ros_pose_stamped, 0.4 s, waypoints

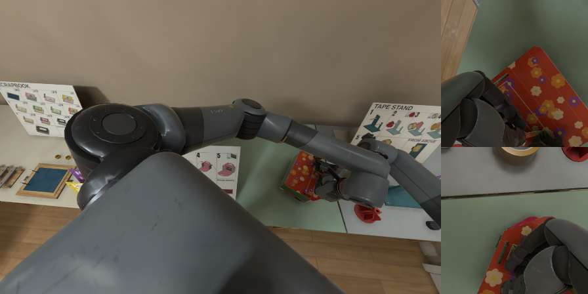R 611 -119 120, 11 74 -67, -10 -66 -74, 12, tips 17 32 124, 25 61 125, 6 60 124, -13 40 67. L 501 -149 179, 83 9 -55, 54 9 84, 0, tips 17 -39 123, 24 -52 124, 6 -53 124, -14 -43 57. Base. Head 40 60. Camera 101 43 742, 38 32 -87, 64 -77 0
right_pose: {position: {x: 0.6111, y: -0.1190, z: 0.1203}, orientation: {x: -0.911, y: 0.067, z: -0.028, w: 0.405}}
right_gripper: {position: 0.0117}
right_thumb: {thumb_x: 0.0172, thumb_y: 0.0323, thumb_z: 0.1240}
right_index: {index_x: 0.0248, index_y: 0.0611, index_z: 0.1248}
right_middle: {middle_x: 0.0056, middle_y: 0.0599, middle_z: 0.1240}
right_ring: {ring_x: -0.0131, ring_y: 0.0403, ring_z: 0.0667}
left_pose: {position: {x: 0.5011, y: -0.1495, z: 0.1789}, orientation: {x: 0.578, y: 0.664, z: 0.347, w: 0.324}}
left_gripper: {position: 0.0000}
left_thumb: {thumb_x: 0.0166, thumb_y: -0.0394, thumb_z: 0.1229}
left_index: {index_x: 0.0239, index_y: -0.0517, index_z: 0.1244}
left_middle: {middle_x: 0.0056, middle_y: -0.0533, middle_z: 0.1240}
left_ring: {ring_x: -0.0136, ring_y: -0.0430, ring_z: 0.0567}
base: {forward: 0.0000, left: 0.0000, turn_left: 0.000}
head: {pan: 0.698, tilt: 1.049}

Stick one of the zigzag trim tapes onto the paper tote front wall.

right_pose: {position: {x: 0.6112, y: -0.1189, z: 0.1135}, orientation: {x: -0.911, y: 0.067, z: -0.028, w: 0.406}}
right_gripper: {position: 0.0126}
right_thumb: {thumb_x: 0.0173, thumb_y: 0.0320, thumb_z: 0.1241}
right_index: {index_x: 0.0247, index_y: 0.0613, index_z: 0.1248}
right_middle: {middle_x: 0.0056, middle_y: 0.0627, middle_z: 0.1253}
right_ring: {ring_x: -0.0131, ring_y: 0.0403, ring_z: 0.0672}
left_pose: {position: {x: 0.5013, y: -0.1495, z: 0.1789}, orientation: {x: 0.578, y: 0.664, z: 0.347, w: 0.324}}
left_thumb: {thumb_x: 0.0176, thumb_y: -0.0463, thumb_z: 0.1208}
left_index: {index_x: 0.0240, index_y: -0.0478, index_z: 0.1231}
left_middle: {middle_x: 0.0056, middle_y: -0.0509, middle_z: 0.1229}
left_ring: {ring_x: -0.0135, ring_y: -0.0431, ring_z: 0.0567}
base: {forward: -0.0001, left: 0.0000, turn_left: 0.000}
head: {pan: 0.697, tilt: 1.048}
